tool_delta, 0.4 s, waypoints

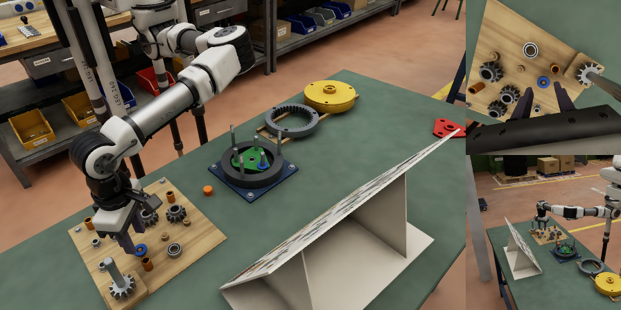R -247 535 404, 1 100 0, -14 0 -99, 42. Base. Camera 591, -5 63 78, 100 8 0

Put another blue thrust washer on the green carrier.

R500500532 B500500500
